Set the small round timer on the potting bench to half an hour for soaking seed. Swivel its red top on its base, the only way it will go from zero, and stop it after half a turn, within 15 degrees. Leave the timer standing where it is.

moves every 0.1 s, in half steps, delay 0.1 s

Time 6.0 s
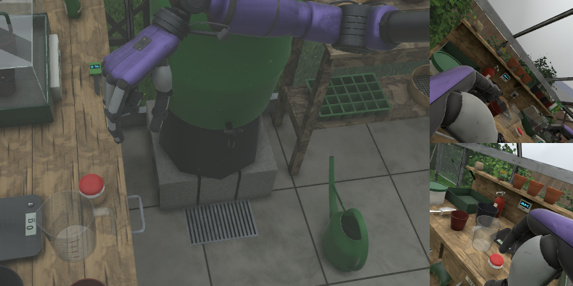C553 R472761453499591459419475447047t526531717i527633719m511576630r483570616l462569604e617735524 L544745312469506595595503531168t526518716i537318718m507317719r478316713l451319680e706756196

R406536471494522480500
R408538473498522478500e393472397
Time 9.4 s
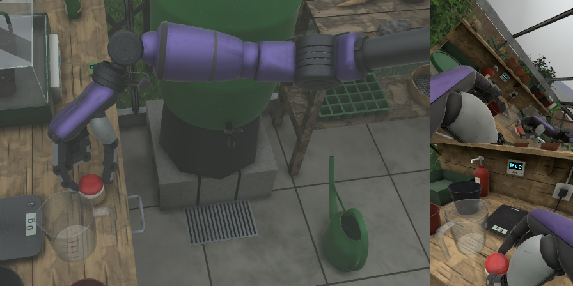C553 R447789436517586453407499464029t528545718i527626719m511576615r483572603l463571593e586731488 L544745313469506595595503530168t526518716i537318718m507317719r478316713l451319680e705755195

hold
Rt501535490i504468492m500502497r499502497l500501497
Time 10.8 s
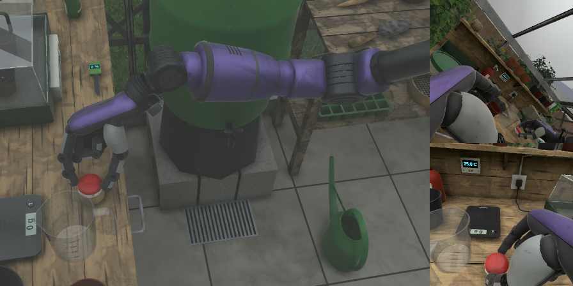C553 R447789436489586450402498520031t529546717i528626719m511579610r483576598l462573589e609751492 L544745313470505595595503530168t526518716i537318718m507317719r478316713l451319680e705755194

R512526496502534496500
R510526494502534496500
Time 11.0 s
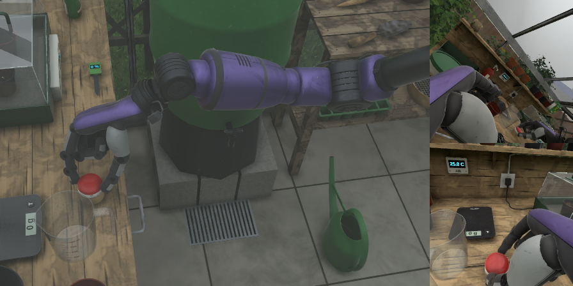C553 R448789436484586452404499530031t529546717i528626719m511579610r483576598l462573589e610753490 L544745313470505595595503530168t526518716i537318718m507317719r478316713l451319680e705755194

R510526494502536496500
R510526494502536496500
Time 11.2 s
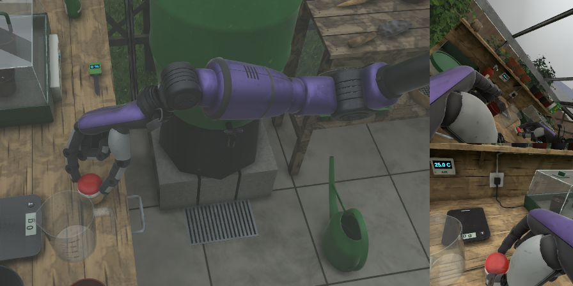C553 R448789436476586454411499545031t529546717i528626719m511579610r483576598l462573589e614759483 L544745313470506595595503530168t526518716i537318718m507317719r478316713l451319680e705755195

R510526494502536496500
R510526494502536496500e489514430
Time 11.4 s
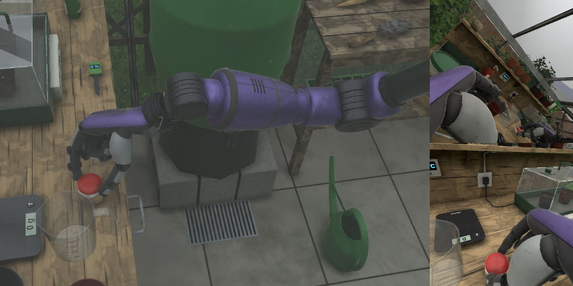C553 R448789435471586457416499554031t529546717i528626719m511579610r483576598l462573589e615760480 L544745313470506595595503530168t526518716i537318718m507317719r478316713l451319680e705755195

R510526494502536496500
R508526492502536496500
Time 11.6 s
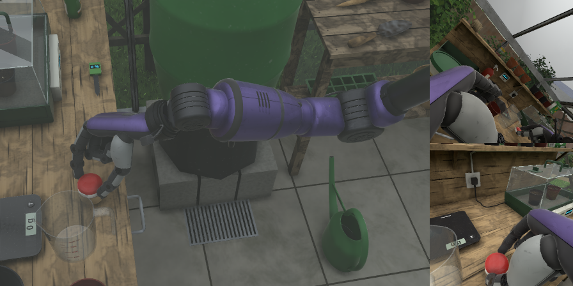C553 R448789435465585461424499565031t529546717i528626719m511579610r483576598l462573589e616763474 L544745313469506595595503530168t526518716i537318718m507317719r478316713l451319680e705755195

R508526492502536494500e473494432
R508526492502538494500e464484452
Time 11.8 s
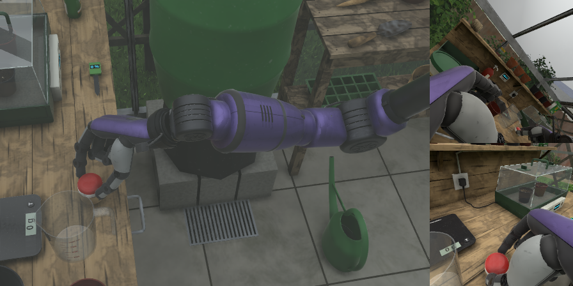C553 R448789435461585465433499575031t529546717i528626719m511579610r483576598l462573589e616765467 L544745313469506595595503530168t526518716i537318718m507317719r478316713l451319680e705755195

R508526492502538494500e456478464
R506526492502536494500e450474468
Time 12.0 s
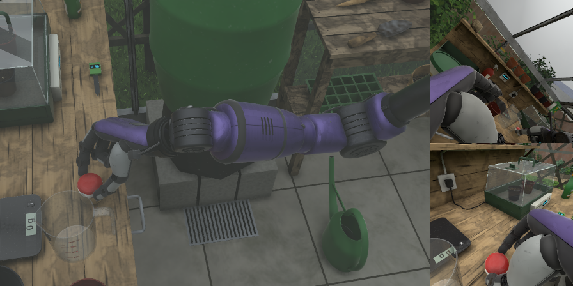C553 R448789435456585471445499583031t529546717i528626719m511579610r483576598l462573589e615764463 L544745313469506595595503530168t526518716i537318718m507317719r478316713l451319680e705755195

R506526492502536494500e446470468
R506526494500530494500e448468468 L500498504
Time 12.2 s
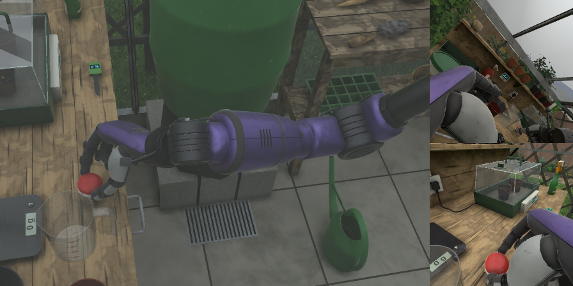C553 R448789434453585478457499590031t529546717i528626719m511579610r483576598l462573589e612763461 L544745312469506595595503530168t526518716i537318718m507317719r478316713l451319680e705755195

R504526496500524494500e454470472
R504520498500514494500e460474484
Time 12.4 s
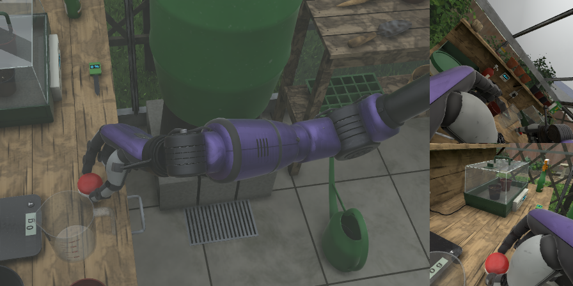C553 R448789434450585484469499595031t529546717i528626719m511579610r483576598l462573589e607760458 L544745313469505595595503530168t526518716i537318718m507317719r478316713l451319680e705755195

R504514500e466476496
R504506500e472480500
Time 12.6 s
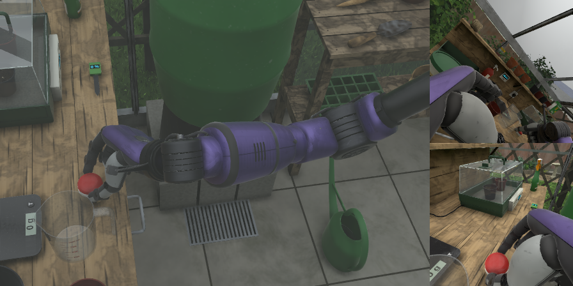C553 R448789434450585486471499596031t529546717i528626719m511579610r483576598l462573589e606759458 L544745313469506595595503531168t526518716i537318718m507317719r478316713l451319680e705755195

R504500500t501531492i502470493
R504498500t500514497i501487498
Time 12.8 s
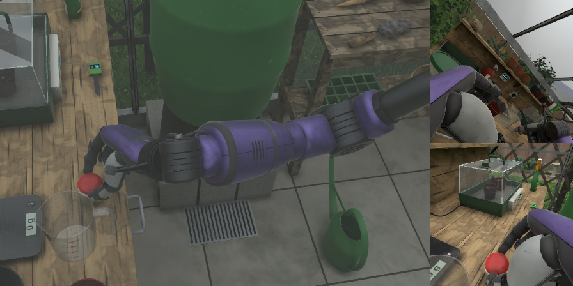C553 R448789434451586486471499596031t529546717i528626719m511579610r483576598l462573589e605758460 L544745313469506595595503530168t526518716i537318718m507317719r478316713l451319680e705755195

Rt501500500i501500500l500500501
Rt501499500i501502500l500500501
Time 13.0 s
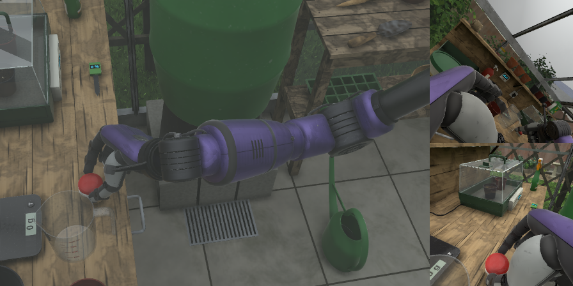C553 R449789434452586486471500596032t528545718i528627719m511579610r483576598l461573589e605758460 L544745313469506595595503530168t526518716i537318718m507317719r478316713l451319680e705756195

Rt500497500i500503500l501500500
Rt500497500i500503500l501500500
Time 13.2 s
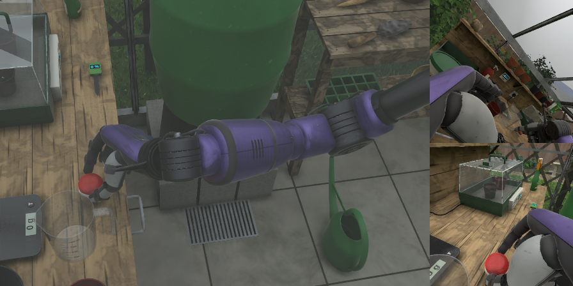C553 R449789434452586485471500596034t529544718i528629719m511579610r483576598l461573589e605758460 L544745313469506595595503530168t526518716i537318718m507317719r478316713l451319680e705755195

Rt500497500i500503500
Rt500495500i500501500m500499503r500499502l501499502
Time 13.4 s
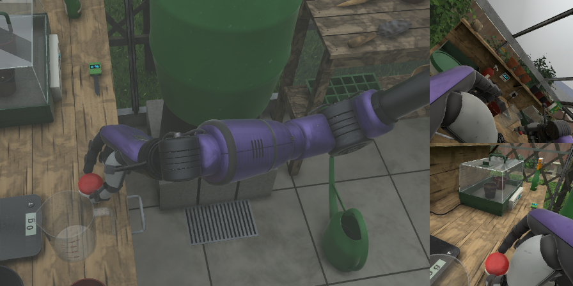C553 R449789434452587485471500596037t529542718i528631719m511579610r483576598l461573589e605758460 L544745313469506595595503530168t526518716i537318718m507317719r478316713l451319680e705756195

R502496502t499494500i499499500m500499510r499500506l500500505
R502496502500494500500t498495500i499497500m500496513r500498508l500498506
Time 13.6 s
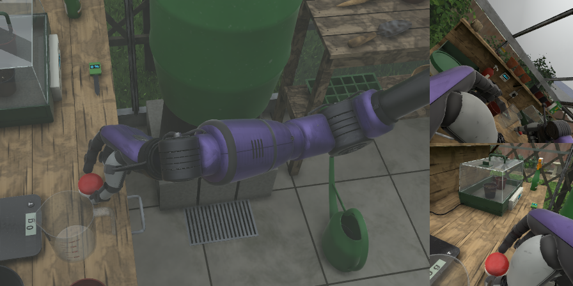C553 R449789434452586485471500596040t529539718i528632719m511578611r483575600l462572590e605758460 L544745313469506595595503530168t526518716i537318718m507317719r478316713l451319680e705755195

R500496502500488500500i499498500m500498513r501494508l501497510
R502496506500480500500i499499500m500500509r501496507
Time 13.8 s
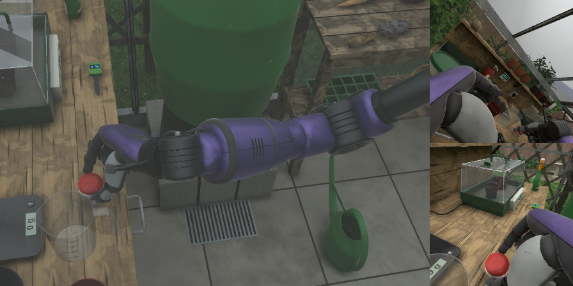C553 R448789434453587484468500595041t527535718i527630719m511576621r482574605l461571595e605758461 L544745313469506595595503530168t526518716i537318718m507317719r478316713l451319680e705756195

R502498506500474500500r501497506l500501504
R502498506498468500500r499500504l501500503
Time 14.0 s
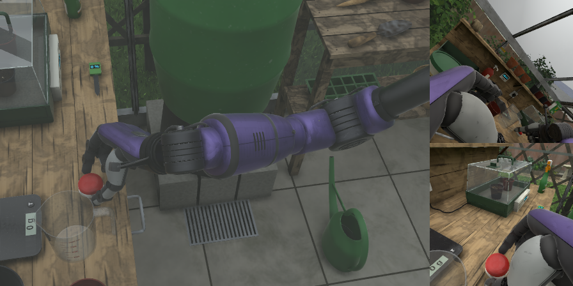C553 R448789434454587481461499592042t527535718i527630719m511576627r483570610l462569601e606758464 L544745313469506595595503530168t526518716i537318718m507317719r478316713l451319680e705755195

R500496506498464502500m500500501r499500503
R498496508498462502500r499501502l501499501e502484558
